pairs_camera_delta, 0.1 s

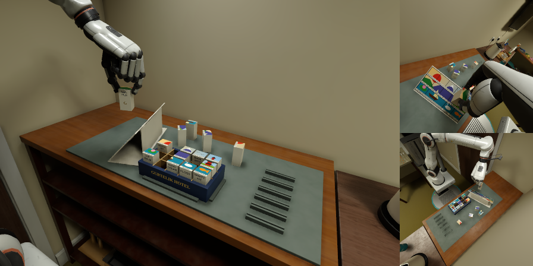R -235 -144 687, -11 85 52, 99 11 2, 18, tips 21 39 176, 21 93 178, 10 63 90, -14 59 81, -31 59 73. Base. Camera 436, 5 -89 -46

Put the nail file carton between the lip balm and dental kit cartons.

position x=+44 y=+18 z=-40 rotation rx=-0.4 ry=+8.2 rz=+4.8 grip=-14 thumb thumb_x=+0 thumb_y=+10 thumb_z=-2 index index_x=+1 index_y=-8 index_z=-2 middle middle_x=+0 middle_y=+1 middle_z=-1 ring ring_x=+0 ring_y=+2 ring_z=-1 little little_x=+0 little_y=+1 little_z=-1
